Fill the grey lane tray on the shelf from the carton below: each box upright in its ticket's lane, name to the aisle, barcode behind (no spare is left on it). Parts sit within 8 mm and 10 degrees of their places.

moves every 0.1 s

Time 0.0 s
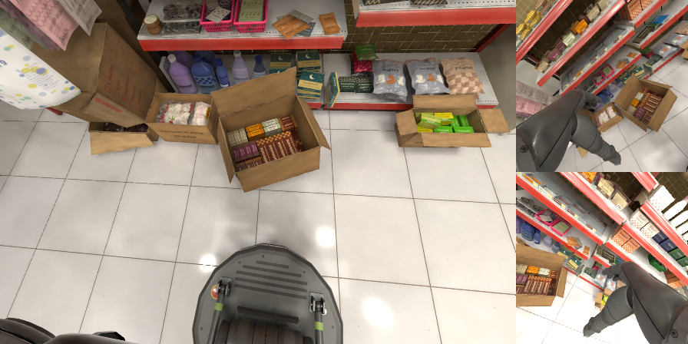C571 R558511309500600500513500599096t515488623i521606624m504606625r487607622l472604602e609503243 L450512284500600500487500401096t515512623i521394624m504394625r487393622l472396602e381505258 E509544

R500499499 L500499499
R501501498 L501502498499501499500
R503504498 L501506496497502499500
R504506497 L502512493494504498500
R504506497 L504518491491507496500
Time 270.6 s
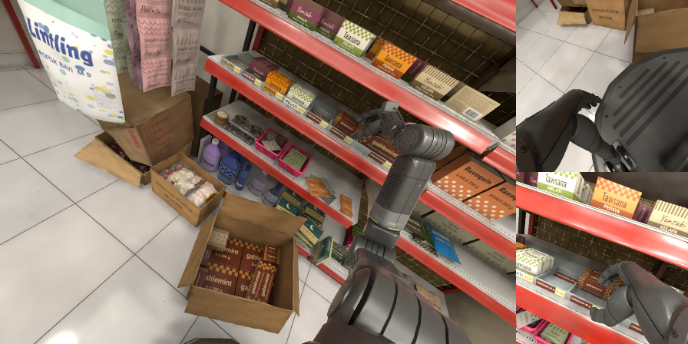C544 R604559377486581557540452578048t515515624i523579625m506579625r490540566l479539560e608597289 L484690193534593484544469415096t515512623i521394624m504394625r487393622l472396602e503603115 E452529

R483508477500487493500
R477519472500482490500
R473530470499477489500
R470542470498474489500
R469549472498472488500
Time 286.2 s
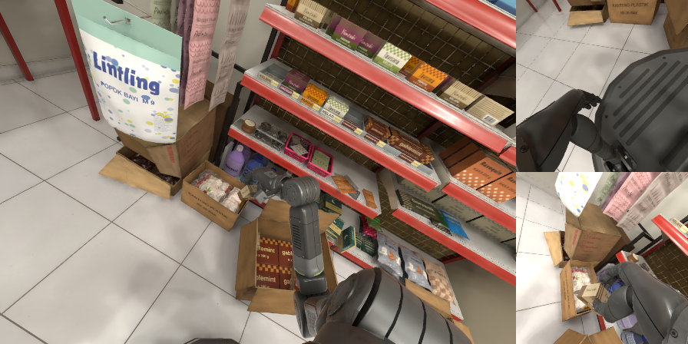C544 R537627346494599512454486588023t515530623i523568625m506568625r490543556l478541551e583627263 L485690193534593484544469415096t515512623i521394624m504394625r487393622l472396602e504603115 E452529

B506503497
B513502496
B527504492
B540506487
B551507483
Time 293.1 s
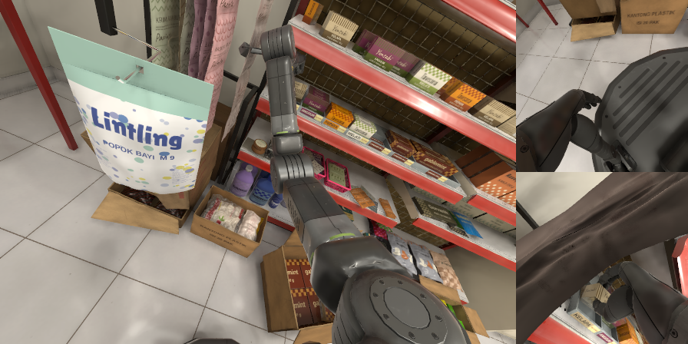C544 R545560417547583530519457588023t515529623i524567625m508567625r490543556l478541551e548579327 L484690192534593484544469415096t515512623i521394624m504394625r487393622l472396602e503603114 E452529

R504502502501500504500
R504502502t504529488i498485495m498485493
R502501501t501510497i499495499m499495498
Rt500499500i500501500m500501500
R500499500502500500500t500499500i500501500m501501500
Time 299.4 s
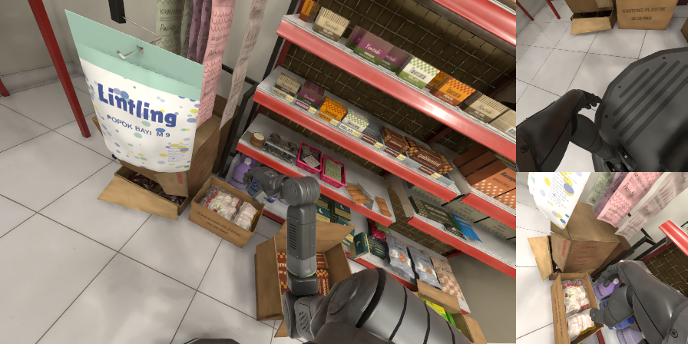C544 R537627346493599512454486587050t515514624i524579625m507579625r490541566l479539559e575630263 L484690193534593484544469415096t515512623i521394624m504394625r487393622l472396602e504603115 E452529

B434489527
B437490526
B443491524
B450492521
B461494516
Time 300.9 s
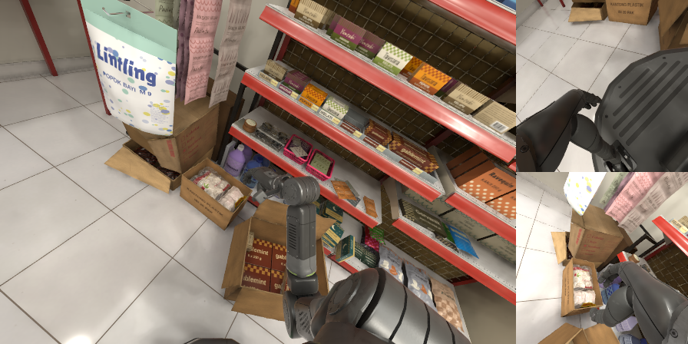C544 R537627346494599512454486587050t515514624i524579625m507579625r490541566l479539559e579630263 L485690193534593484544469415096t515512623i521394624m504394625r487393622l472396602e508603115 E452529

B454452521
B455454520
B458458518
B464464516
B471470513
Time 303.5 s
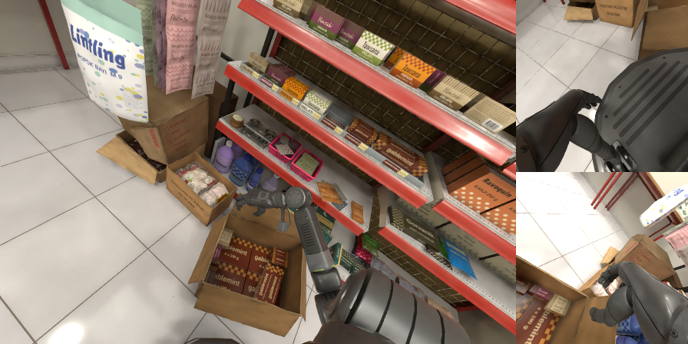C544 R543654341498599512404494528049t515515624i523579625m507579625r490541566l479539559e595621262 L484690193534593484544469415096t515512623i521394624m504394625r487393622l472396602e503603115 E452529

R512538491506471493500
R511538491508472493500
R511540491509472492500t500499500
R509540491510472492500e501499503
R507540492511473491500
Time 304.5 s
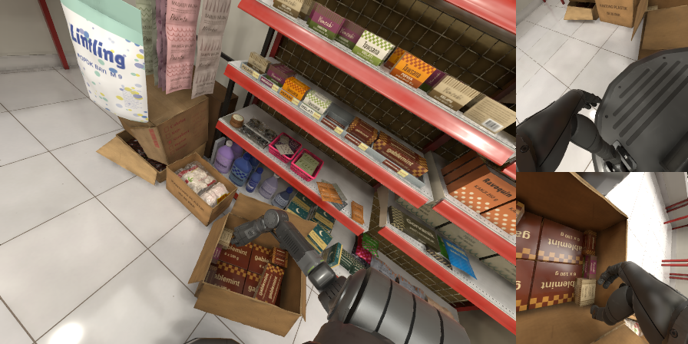C544 R550697334500589546429532437042t515518624i523576625m507576625r490540566l479539559e597618267 L484690193534593484544469415096t515512623i521394624m504394625r487393622l472396602e503603115 E452529

R490528498509479493500
R490523498507483494500
R492516499504489496500
R495510499503494497500
R498505500501497498500
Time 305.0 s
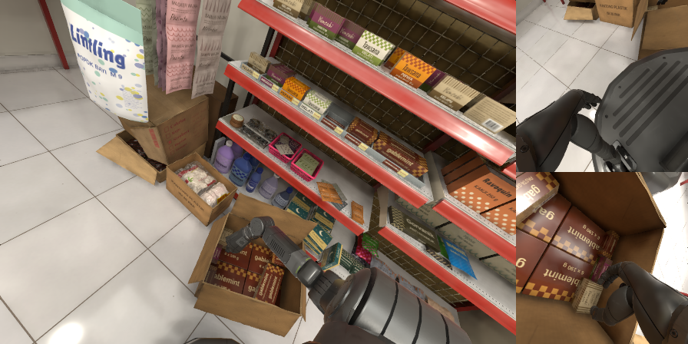C544 R546709334495583555452546426043t515518624i523576625m507576625r490541566l479539559e592621270 L484690193534593484544469415096t515512623i521394624m504394625r487393622l472396602e503603115 E452529

hold
R499499500500500500500
hold
hold
R500502500e496503498
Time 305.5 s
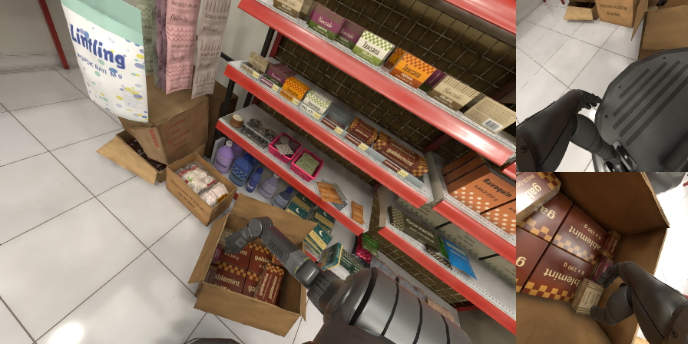C544 R545709334495583555453547425043t515518624i523576625m507576625r490541566l479539559e592621270 L484690193534593484544469415096t515512623i521394624m504394625r487393622l472396602e503603115 E452529

R500507500
R500514499
R500519499
R500522499
R500520500
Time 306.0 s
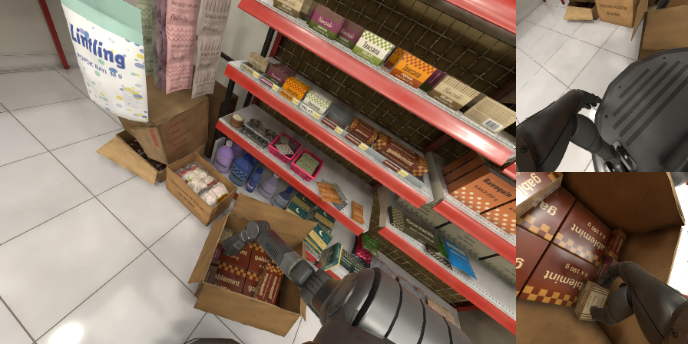C544 R545717334495583555453546425043t515518624i523576625m507576625r490541566l479539559e587623271 L484690193534593484544469415096t515512623i521394624m504394625r487393622l472396602e503603115 E452529

R500520500
R500520499
R500518500
R500514501
R502507507
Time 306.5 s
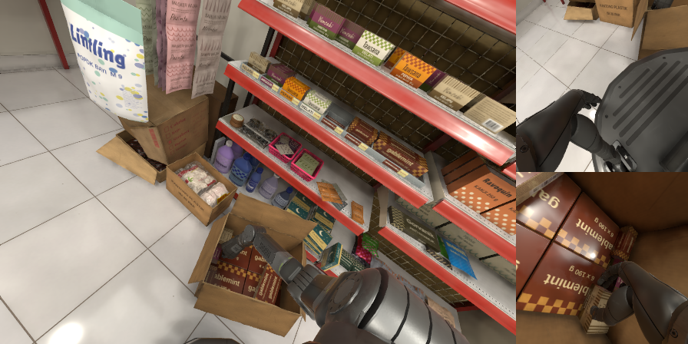C544 R545727334495583555453546425043t515518624i523576625m507576625r490541566l479539559e579625274 L484690193534593484544469415096t515512623i521394624m504394625r487393622l472396602e503603115 E452529

R504502513
R508499510
R512498502
R515498499m499496499
R516498500m499495499
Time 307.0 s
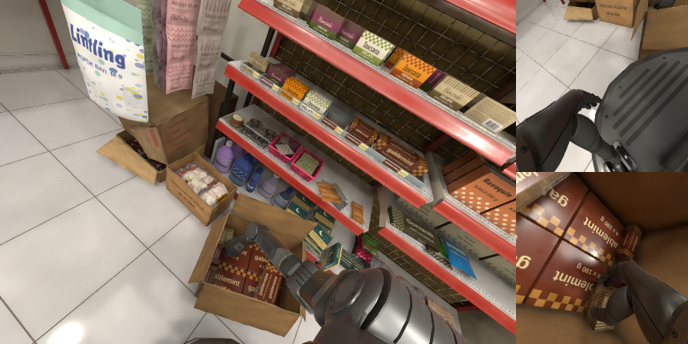C544 R550728337494584555453546425045t515518624i523576625m507580626r490541566l479539559e579625276 L484690193534593484544469415096t515512623i521394624m504394625r487393622l472396602e503603115 E452529

R515499501m499494499
R515498501m500493499
R511498496m500492499
R507497492m500491499
R503491492
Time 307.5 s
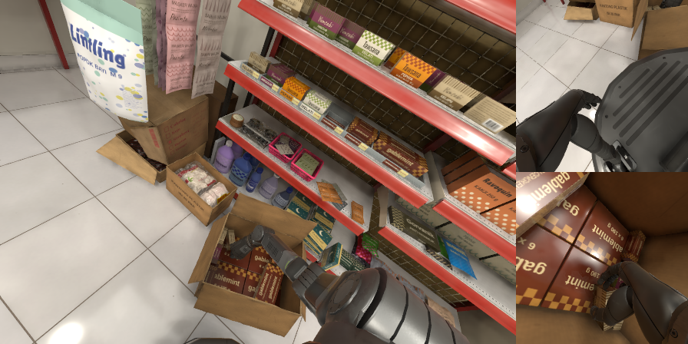C544 R555728335495583555453546425043t515518624i523576625m506575625r490541566l479539559e583624274 L484690193534593484544469415096t515512623i521394624m504394625r487393622l472396602e503603115 E452529

R501485496m499500500
R500480500m500503500
R499481500m500504500
R499485500498503502500
R498490502497507503500
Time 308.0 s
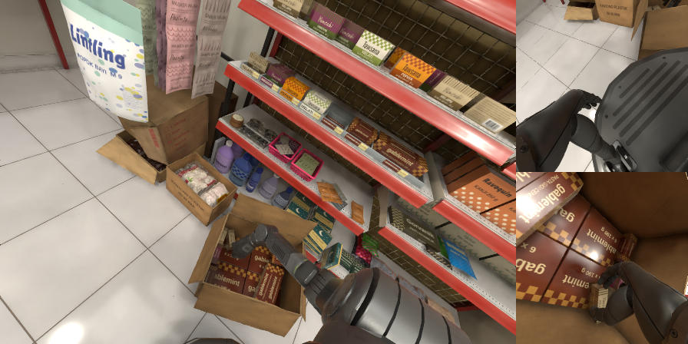C544 R556720334495584554451545426043t515517624i523576625m506575625r490541566l479539559e590621271 L484690193534593484544469415096t515512623i521394624m504394625r487393622l472396602e503603115 E452529

R495492503495511505500
R493493504494515506500e493504500
R493493504493516507500e491504500
R494494504493517507500t500502500i500498500m500498500
R495494503493517507500t500506500r500500499
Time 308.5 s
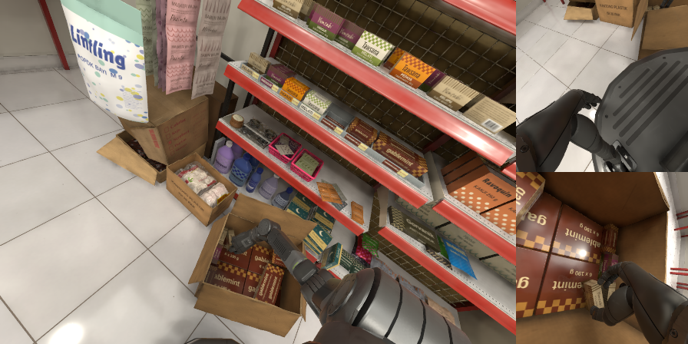C544 R553717336498589546430531436043t515518624i523575625m506575625r490541566l479539559e587623271 L484690193534593484544469416096t515512623i521394624m504394625r487393622l472396602e503603115 E452529

R495495502493517508500t500502500i500499500r500499500
R495495502494516508500t501507499i500497500m500498500r500500499
R495495503494516507500t500498500i501500500m500500501r500500501
R495495502494516507500
R495495502494516508500i500502500
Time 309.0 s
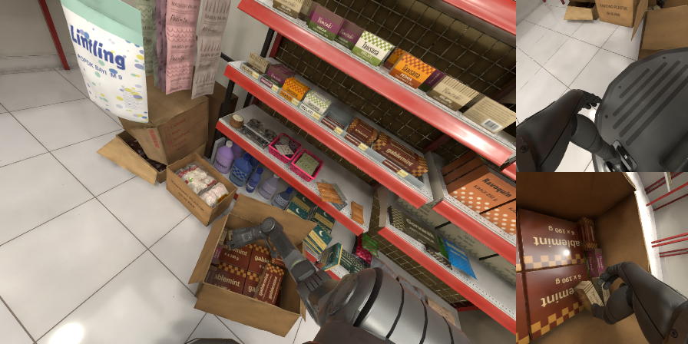C544 R550716337498594535411514458037t515521624i524573625m506574625r490540566l479539559e585624271 L484690193534593484544469416096t515512623i521394624m504394625r487393622l472396602e503603115 E452529

R495497502495515508500
R495498503495514507500
R496499502496510504500
R498500501498506503500
R500500500499503501500
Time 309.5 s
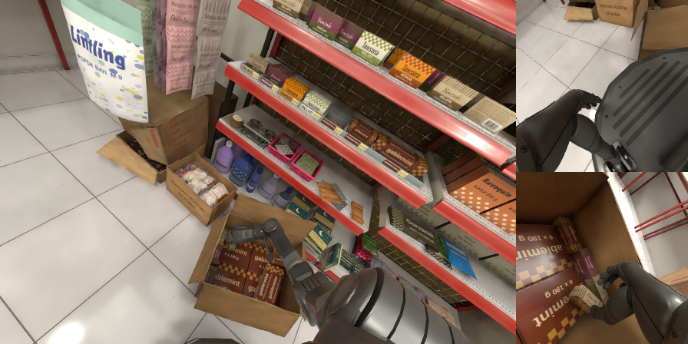C544 R548715337495596528403502477040t515519624i524574625m506574626r490540567l479539559e583625270 L484690193534593484544469416096t515512623i521394624m504394625r487393622l472396602e503603115 E452529

R500500500
hold
hold
R499502500
R498506500501500499500
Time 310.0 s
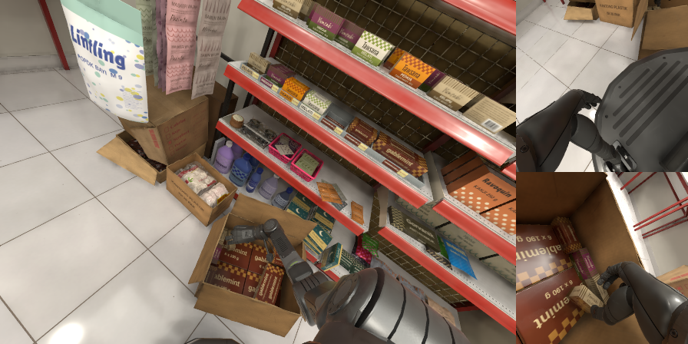C544 R548716338495596528403502478040t515519624i524574625m506574626r490540567l479539559e582625271 L484690193534593484544469416096t515512623i521394624m504394625r487393622l472396602e503603115 E452529

R496511500501501498500
R496514500501501497500
R497514500
R499513500
R500512500
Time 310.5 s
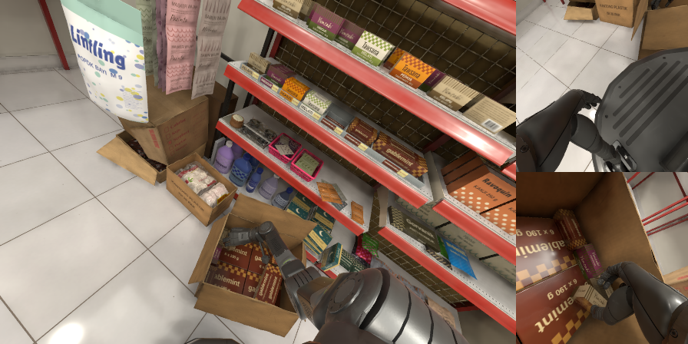C544 R547723338498596529402505479040t515519624i524574625m506574626r490540567l479539559e577626274 L484690193534593484544469416096t515512623i521394624m504394625r487393622l472396602e503603115 E452529

R500511500t500502500i500498500m500499499
R501509500t500505500m500497499r500500499
R501507500t500502500m500497500
R503506501t500502500m500499500
R503507501t501513497i499493499m500494498r500500498l500501499
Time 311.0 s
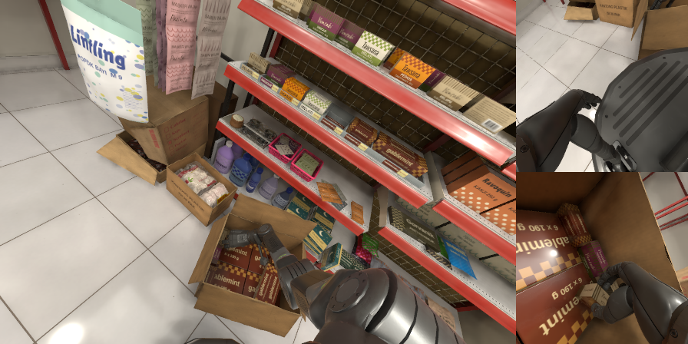C544 R547728338498596529402504479035t515522624i524573625m506571625r490540566l479539559e572626279 L484690193534593484544469416096t515512623i521394624m504394625r487393622l472396602e503603115 E452529

R502504500t500501500i500499500m500498500r499500500l500501500
Rt500504500i500499500m500498500
Rt501508498i500497499m500496499r500500498l500500498
R500499500t501512497i500495499m500494498
Rt502520493i499490498m500489496r500500497
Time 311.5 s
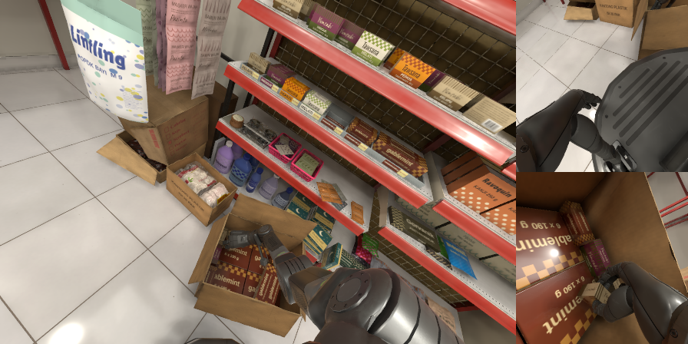C544 R548730338498596529402505479026t515528623i524570625m506569625r490540564l479540557e571626280 L484690193534593484544469416096t515512623i521394624m504394625r487393622l472396602e503603115 E452529

Rt503528488i498485496m499485494r500500497l501501498
Rt503532486i498484495m499483493l501501498
Rt504533485i498482494m499482492r500500497l501501498
Rt504535484i498479494m500479492r500500497l500500498
Rl500500498
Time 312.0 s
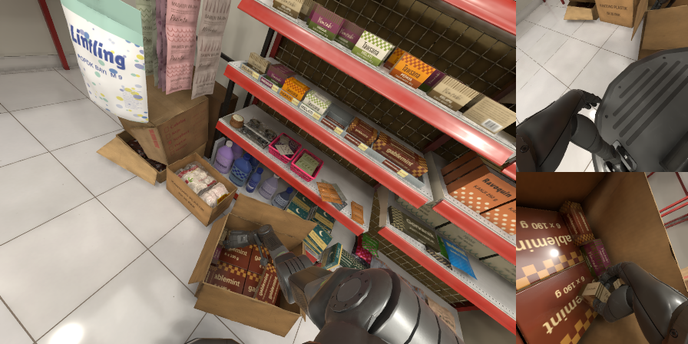C544 R548730338498596529402505479023t516530623i523569625m506569624r490540560l479541555e571626281 L484690193534593484544469416096t515512623i521394624m504394625r487393622l472396602e503603115 E452529

Rr500501497l500500498
hold
Rt503537482l500501498
hold
Rr500501499
R500499499
R500497496
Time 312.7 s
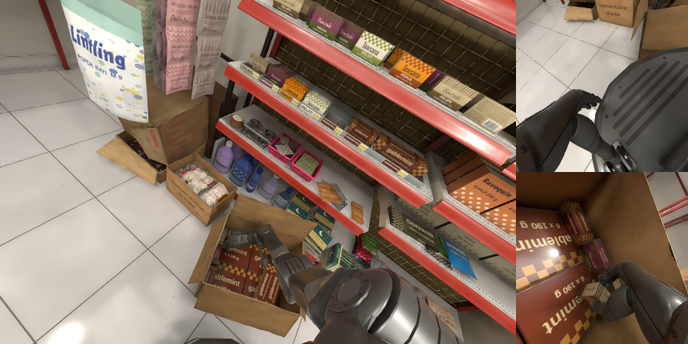C544 R548730338498596529402505479023t516530623i523568625m507568625r490542556l478542551e571626280 L484690193534593484544469416096t515512623i521394624m504394625r487393622l472396602e503603115 E452529

R500493494m498480491r499501499
R500483494
R499473497
R500466498
R500465500
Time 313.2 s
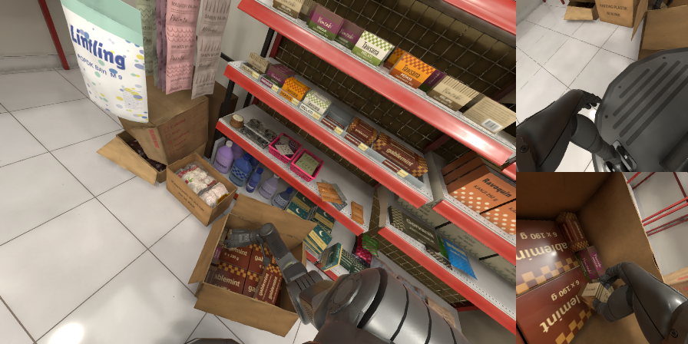C544 R548720336498596529402505479023t515530623i523568625m506568625r490543556l478542551e580626270 L484690193534593484544469416096t515512623i521394624m504394625r487393622l472396602e503603115 E452529

R500472500
R499481500
R500490500
hold
R500498500
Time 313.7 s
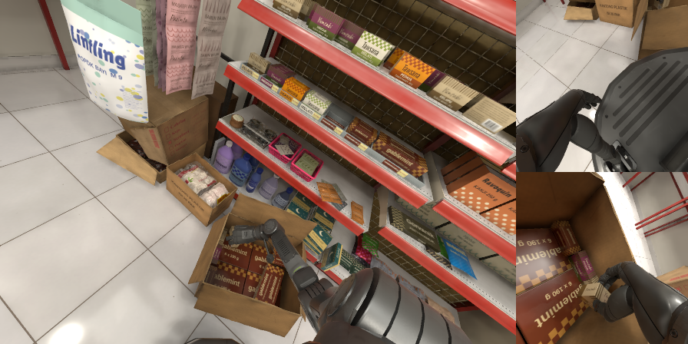C544 R548712336498596529402505479023t515530623i523568625m506568625r490543556l478542551e586625266 L484690193534593484544469416096t515512623i521394624m504394625r487393622l472396602e503603115 E452529

hold
hold
R499495498500502500500
R498491497500505501500
R495483494500509502500
R492476490501513502500
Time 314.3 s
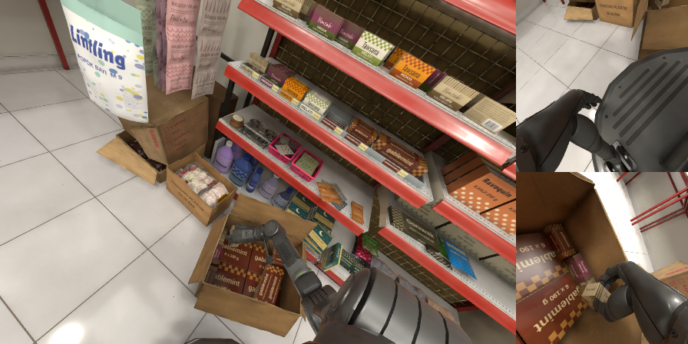C544 R546707334499596529401503488023t515530623i523568625m506568625r490543556l478542551e588625262 L484690193534593484544469416096t515512623i521394624m504394625r487393622l472396602e503603115 E452529

R489467489501517503500
R489462490501519504500
R490457493500521505500e500501464
R491454497500522506500t504536483i498480493e493503466
R492450502499523507500e496500475
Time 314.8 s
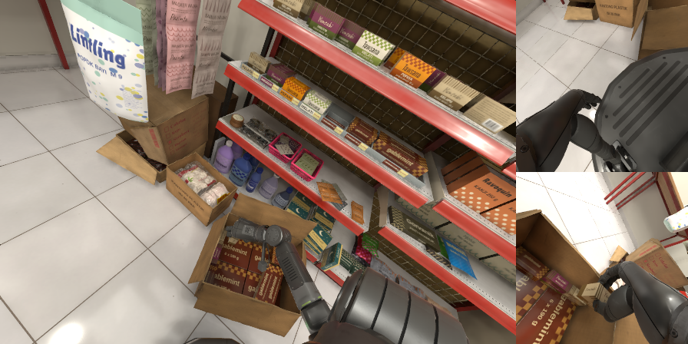C544 R542686331502596529403495524023t515530623i523568625m506568625r490543556l478542551e590625244 L484690193534593484544469415096t515512623i521394624m504394625r487393622l472396602e503603115 E452529

R494447506499524507500e506495486
R495444511498524508500e505496494
R496442514496524509500e501500501
R497440518495524509500e495504509
R498440519494524509500
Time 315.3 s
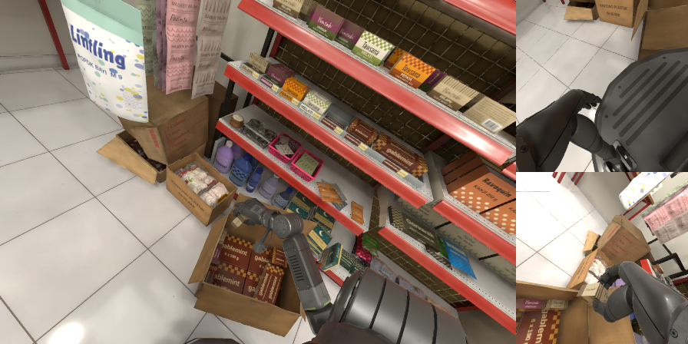C544 R540660336499597523420485559023t515530623i524568625m506568625r490543556l478542551e590624242 L484690193534593484544469416096t515512623i521394624m504394625r487393622l472396602e503603115 E452529

R498438520494524508500
R498440517493522507500
R498447514494518506500
R498456510495515505500
R497468505496511503500
